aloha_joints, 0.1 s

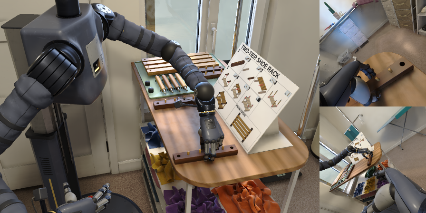R joints -46 21 51 106 119 -99 -9, 164 -347 105, -20 95 -24, 98 17 -14, 96, tips 15 -12 123, 21 106 124, 4 106 125, -13 107 122, -28 104 102. L joints 60 19 -82 85 67 -50 -7, 510 -60 21, -1 1 -100, -33 94 1, 42, tips 15 -19 124, 24 -75 126, 6 -75 125, -10 -40 63, -22 -40 58. Torso joints 767. Base. Camera 457 -968 806, -10 83 -55, 99 12 -1
[1.046, 0.334, -1.425, 1.492, 1.163, -0.865, -0.125, 0.44, 0.015, -0.019, 0.124, 0.024, -0.075, 0.126, 0.006, -0.075, 0.125, -0.010, -0.040, 0.063, -0.022, -0.040, 0.058, -0.805, 0.368, 0.890, 1.855, 2.075, -1.720, -0.150, 1.00, 0.015, -0.012, 0.123, 0.021, 0.106, 0.124, 0.004, 0.106, 0.125, -0.013, 0.107, 0.122, -0.028, 0.104, 0.102, 0.767, 0.000, 0.000, 0.000]

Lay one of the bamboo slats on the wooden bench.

[1.050, 0.336, -1.423, 1.498, 1.164, -0.871, -0.121, 0.43, 0.015, -0.019, 0.124, 0.024, -0.075, 0.126, 0.006, -0.075, 0.125, -0.010, -0.040, 0.065, -0.021, -0.039, 0.059, -0.805, 0.368, 0.890, 1.855, 2.075, -1.720, -0.150, 1.00, 0.015, -0.012, 0.123, 0.021, 0.106, 0.124, 0.004, 0.106, 0.125, -0.013, 0.107, 0.122, -0.028, 0.104, 0.102, 0.767, 0.000, 0.000, 0.000]
